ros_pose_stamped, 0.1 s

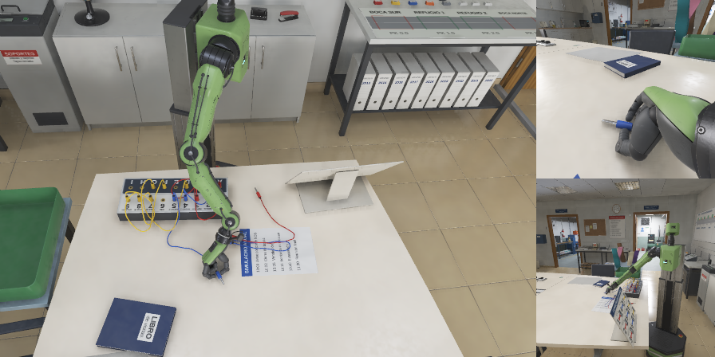R 253 -713 -4, 36 -41 -84, -74 -67 0, 8, tips 18 30 106, 18 63 107, 7 44 68, -10 42 60. Base. Camera 480 -1298 1358, -9 63 -77, 97 25 8
pose: {position: {x: 0.2531, y: -0.7134, z: -0.0035}, orientation: {x: 0.876, y: -0.389, z: 0.260, w: 0.117}}
gripper: {position: 0.0082}
thumb: {thumb_x: 0.0183, thumb_y: 0.0302, thumb_z: 0.1060}
index: {index_x: 0.0181, index_y: 0.0631, index_z: 0.1074}
middle: {middle_x: 0.0065, middle_y: 0.0437, middle_z: 0.0680}
ring: {ring_x: -0.0100, ring_y: 0.0416, ring_z: 0.0599}
base: {forward: 0.0000, left: 0.0000, turn_left: 0.000}

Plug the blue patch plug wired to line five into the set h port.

pose: {position: {x: 0.2527, y: -0.7122, z: -0.0068}, orientation: {x: 0.876, y: -0.390, z: 0.260, w: 0.118}}
gripper: {position: 0.0087}
thumb: {thumb_x: 0.0173, thumb_y: 0.0302, thumb_z: 0.1060}
index: {index_x: 0.0180, index_y: 0.0634, index_z: 0.1078}
middle: {middle_x: 0.0065, middle_y: 0.0434, middle_z: 0.0721}
ring: {ring_x: -0.0100, ring_y: 0.0416, ring_z: 0.0619}
base: {forward: -0.0001, left: 0.0000, turn_left: 0.000}
